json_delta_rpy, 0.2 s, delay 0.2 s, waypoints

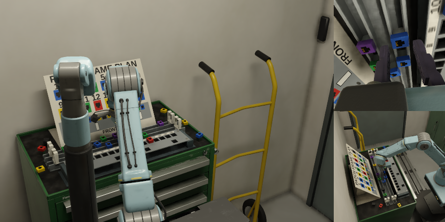R 593 -174 60, 0 0 -100, -100 1 0, 33. Base. Camera -705 373 886, 77 -45 -46, -50 -87 1

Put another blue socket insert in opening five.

{"arm": {"position": {"x": -2.4, "y": 0.9, "z": -8.9}, "rotation": {"roll": 0.1, "pitch": 0.3, "yaw": 0.9}}}
